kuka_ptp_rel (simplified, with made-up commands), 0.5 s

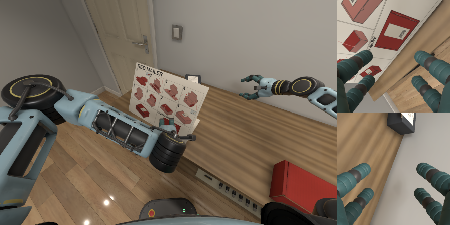R joints 55 86 -57 93 107 -33 -12, 598 -439 1010, 79 28 -55, 57 -2 82, 55, tips 19 -36 131, 19 35 131, -19 35 131, -19 -35 131. L joints 98 12 -102 130 50 -97 117, 391 -15 958, 69 -2 -72, -72 2 -69, 50, tips 19 33 131, 19 -34 132, -19 -33 132, -19 32 132. Torso joints 667. Base. Head -4 48. Camera 135 -5 1365, 66 -5 -75, -7 -100 0

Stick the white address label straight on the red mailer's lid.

R: PTP_REL {A1 0.01, A2 -0.10, A3 -0.01, A4 -0.13, A5 0.00, A6 -0.04, A7 -0.05}
R: GRIP(55.0)
L: PTP_REL {A1 -0.01, A2 0.00, A3 -0.01, A4 -0.08, A5 0.00, A6 0.06, A7 -0.06}
L: GRIP(49.7)
SET_base({forward 26.7, left 47.3, turn_left 5.41})
